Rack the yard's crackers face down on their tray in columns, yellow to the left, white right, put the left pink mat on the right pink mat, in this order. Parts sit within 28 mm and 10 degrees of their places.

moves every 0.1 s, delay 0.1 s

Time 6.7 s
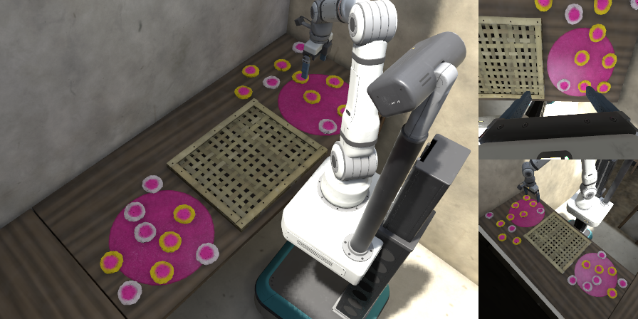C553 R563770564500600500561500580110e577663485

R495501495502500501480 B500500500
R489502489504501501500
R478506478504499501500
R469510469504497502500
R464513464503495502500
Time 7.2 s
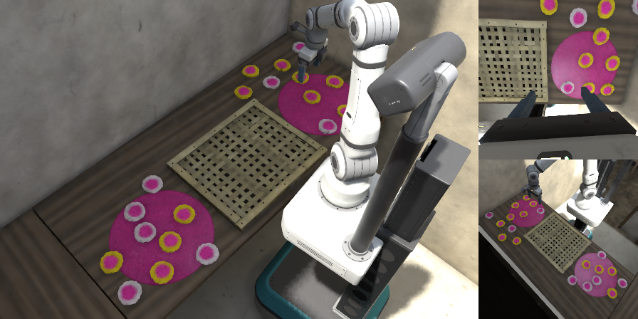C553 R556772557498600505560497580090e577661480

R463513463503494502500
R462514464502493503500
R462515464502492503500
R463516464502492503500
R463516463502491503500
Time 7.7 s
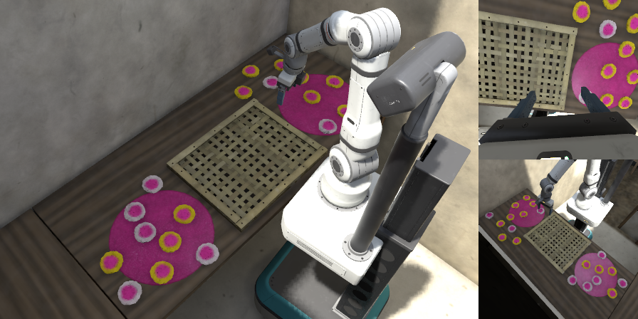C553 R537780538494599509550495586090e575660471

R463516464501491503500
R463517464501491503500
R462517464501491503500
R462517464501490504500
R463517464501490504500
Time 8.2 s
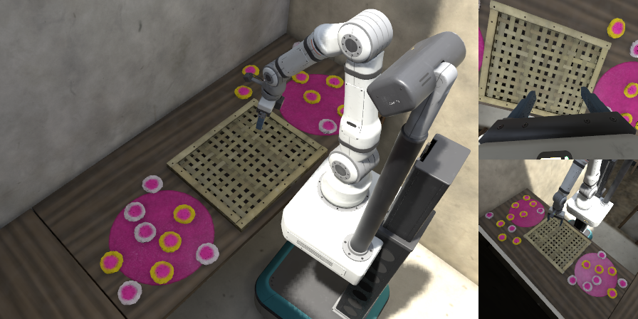C553 R517788518487599511536494593090e570660469

R463518464501491504500
R462518464500491504500
R462518464500491504500
R462518465500492505500
R463518464500493505500
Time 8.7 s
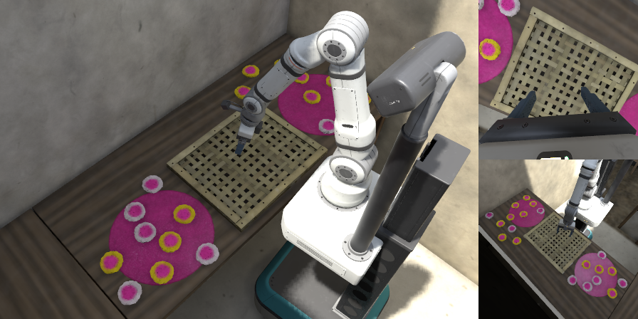C553 R498798499479597510520494598090e558662469

R462518464500493505500
R462518464500493506500
R462518463500494506500
R462518463500495506500
R461518463499495507500
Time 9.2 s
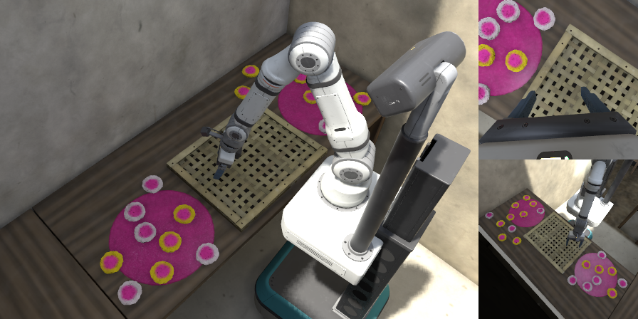C553 R479808480469595507509496599090e541668466

R461518462499496507500
R461518461499496508500
R462517462499497508500
R465515466498497508500
R469512471498498508500
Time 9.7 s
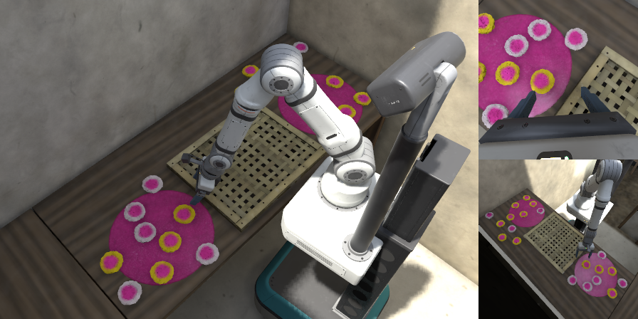C553 R460817460457590503503498600090e524677458

R478507480498499506500
R488503489
R495501496
R499501499500500501500
hold
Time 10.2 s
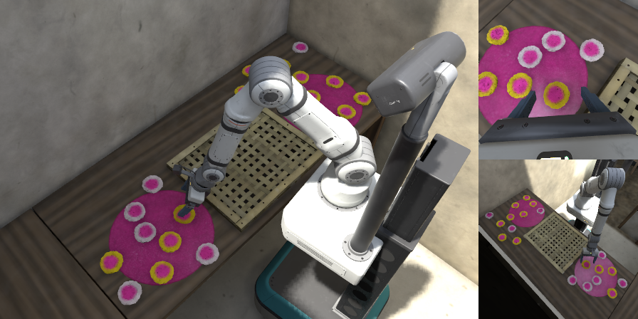C553 R452820452451587501502500600090e517682453

hold
hold
R499506498500499505500
R498514496501499510500
R498519495501500514500
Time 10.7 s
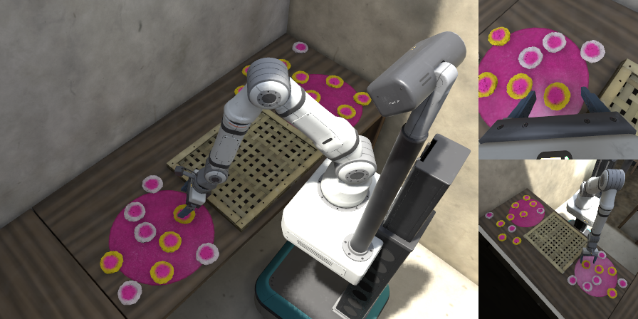C553 R452822452446584500501500600090e516683453

R498520496500500517500
R499520498500500516500
R500519499500500512500
R500514500
R500509500
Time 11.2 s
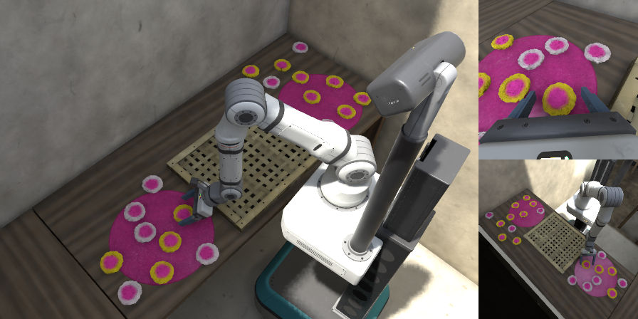C553 R451833450427569501501500600090e503697451

R500504500
hold
R500500500
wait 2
R500501500
R500502500
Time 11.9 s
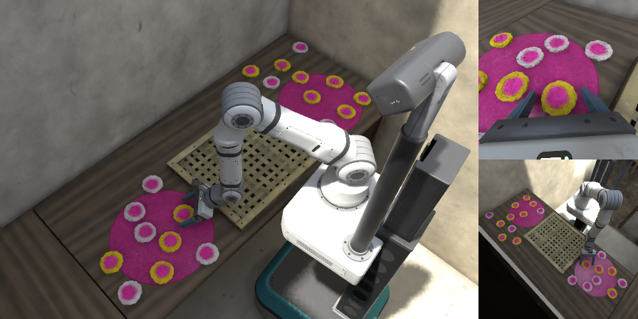C553 R451834450427568501501500600090e501700450

R500503500
R500503500
R500502500
R500502500
R500503500
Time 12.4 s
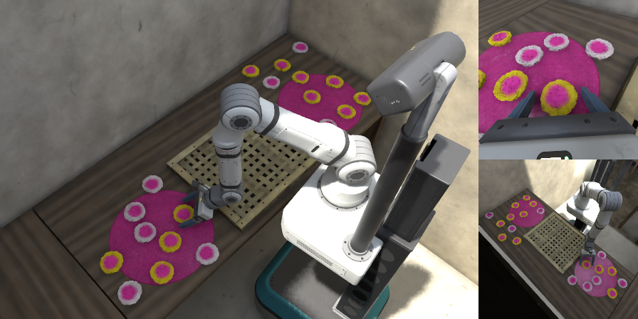C553 R451836451427568501501500600090e500702450

R500503500
R500500500
hold
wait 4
R500499500500500500497
R499498500
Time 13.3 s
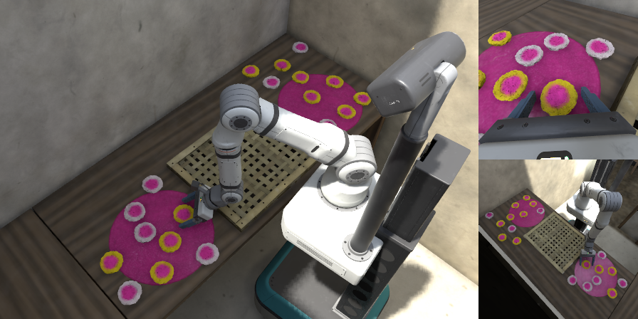C553 R451836450427568501501500600090e500702450

hold
hold
R500500500500500500497
hold
R500500500500500500497
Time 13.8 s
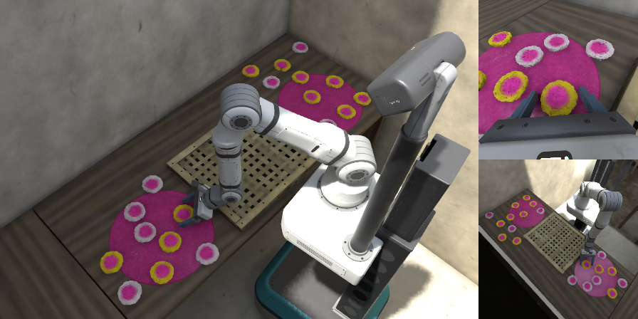C553 R451836450427568501501500600084e500702450

hold
R501500500500500500497
hold
R500499500500500500497
hold
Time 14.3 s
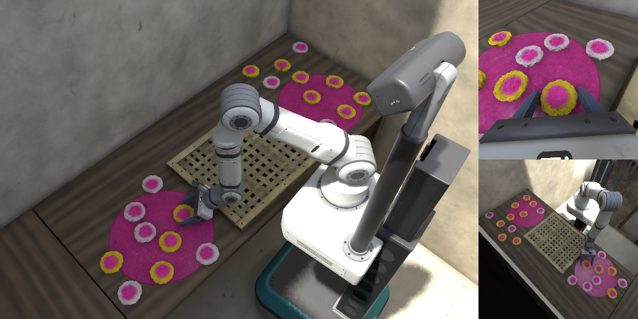C553 R451836450427568501501500600078e500702451

R500500500500500500497
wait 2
R500500500
R500496500500501500500
R501490500500502499500
R503478500499504496500
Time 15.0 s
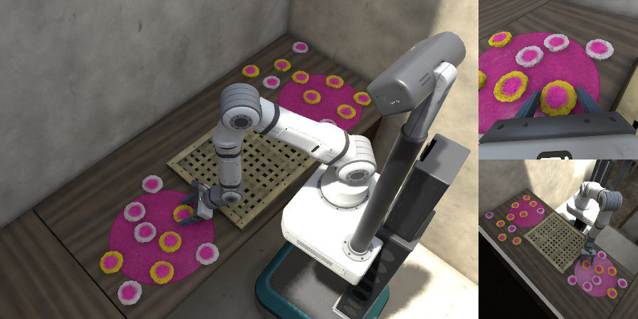C553 R451835451427568501502500600074e500701450

R506467500497507493500
R512464501495510490500
R518469501494511487500
R520476501493511486500
R522482501492511486500
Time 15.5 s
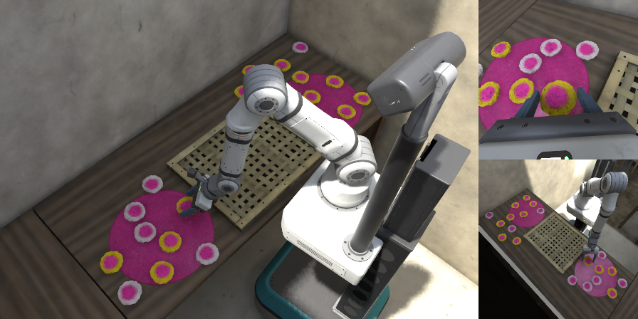C553 R456820451438578506516505599074e516683450

R522488501491510487500
R522491501491510487500
R522494501490510487500
R521495501490510488500
R520496503490510488500
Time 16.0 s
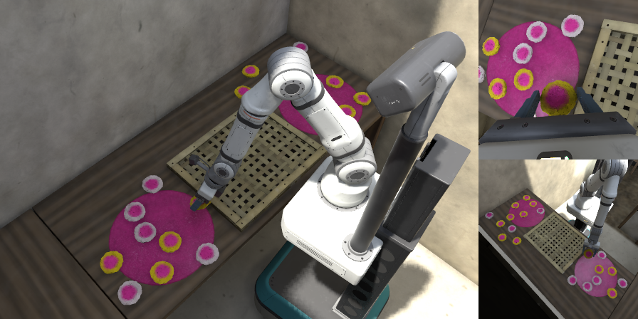C553 R467813451460592502537514592074e529674452

R519497502489510488500
R519499501489510488500
R519500500489510488500
R518500501488510489500
R517500501488510489500
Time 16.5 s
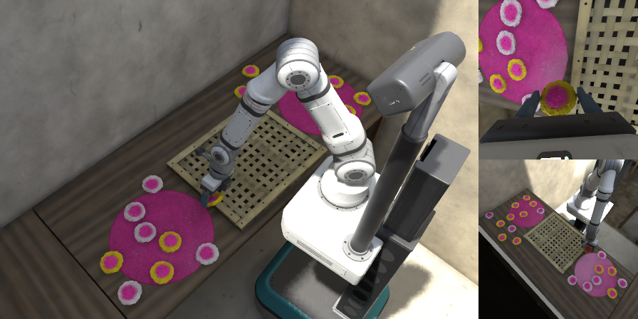C553 R477812452479597491555520581074e532672457

R517501501488510489500
R516502501488510489500
R516502501488510489500
R515502501488510490500
R514502501488510490500
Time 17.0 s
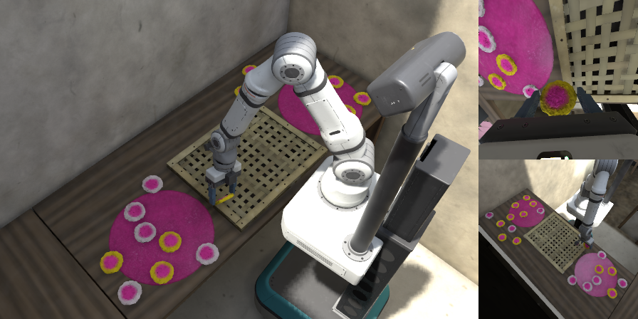C553 R486813453495596472573523564074e531673464

R514503501488510490500
R513504501487510490500
R513504501487510490500
R512504501487510490500
R511505500487510491500
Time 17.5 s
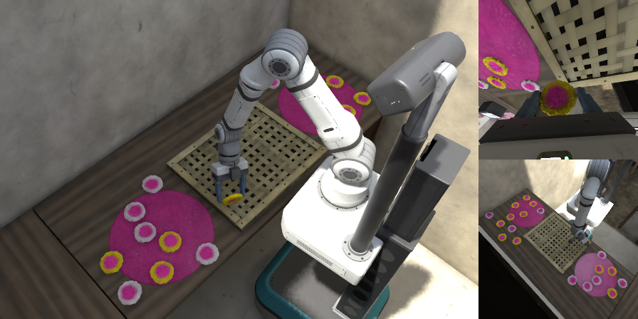C553 R494815453506586449589519542074e525678473

R511506500487510491500
R510506501487511491500
R509507501487511491500
R508508500487510491500
R507509500487510492500
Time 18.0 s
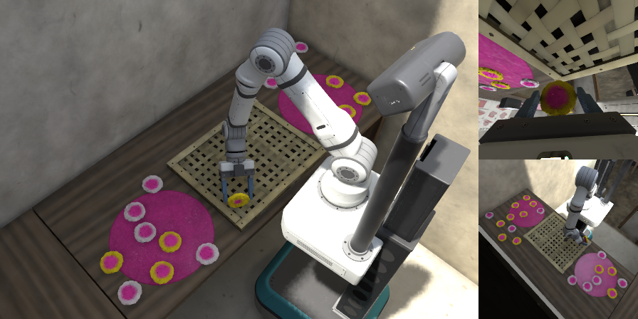C553 R499818454507570429597510520074e519687485

R506509501487509493500
R504507501490507494500
R503505500494505496500
R502502499497502498500
hold
